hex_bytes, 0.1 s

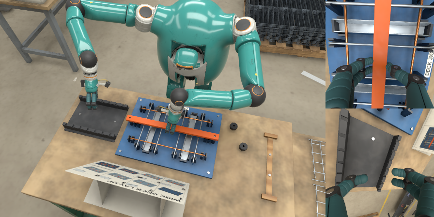R -362 915 668, -9 94 -33, 9 -32 -94, 47, tips 0 -33 130, 12 31 130, -12 31 131. L 3 979 577, -14 99 1, 27 3 96, 24, tips 0 20 144, 12 -20 146, -12 -20 146. Base. Camera 1045, -3 82 57, 100 4 0

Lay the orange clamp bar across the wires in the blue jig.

800800800800800800A118008008008008008008008008007FA802829800800800ED7800800800800800800800800800800800800
